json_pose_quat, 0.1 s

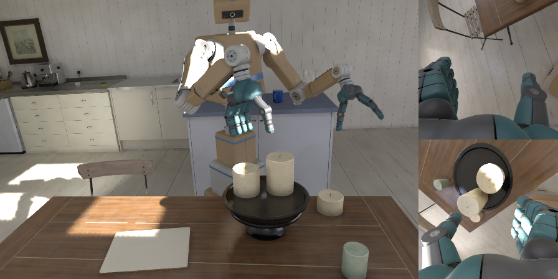R 579 -405 370, 24 4 -97, -97 1 -24, 127, tips 0 -77 181, 43 75 183, 14 75 183, -14 75 183, -43 75 183. L 632 249 252, 53 -23 -81, -79 -47 -39, 156, tips 0 97 180, 43 -93 183, 14 -93 183, -14 -93 183, -43 -93 183. Camera 1375 -1186 736, -76 55 -34, 61 79 -7
{"right": {"position": [0.579, -0.405, 0.370], "rotation": [0.098, -0.700, 0.703, -0.071], "gripper": 0.127, "thumb": [0.000, -0.077, 0.181], "index": [0.043, 0.075, 0.183], "middle": [0.014, 0.075, 0.183], "ring": [-0.014, 0.075, 0.183], "little": [-0.043, 0.075, 0.183]}, "left": {"position": [0.632, 0.249, 0.252], "rotation": [0.050, -0.804, 0.510, -0.300], "gripper": 0.156, "thumb": [0.000, 0.097, 0.180], "index": [0.043, -0.093, 0.183], "middle": [0.014, -0.093, 0.183], "ring": [-0.014, -0.093, 0.183], "little": [-0.043, -0.093, 0.183]}}

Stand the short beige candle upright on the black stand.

{"right": {"position": [0.594, -0.389, 0.369], "rotation": [0.101, -0.751, 0.647, -0.081], "thumb": [0.000, -0.078, 0.180], "index": [0.043, 0.075, 0.184], "middle": [0.014, 0.075, 0.184], "ring": [-0.014, 0.075, 0.184], "little": [-0.043, 0.075, 0.184]}, "left": {"rotation": [0.049, -0.804, 0.510, -0.301]}}
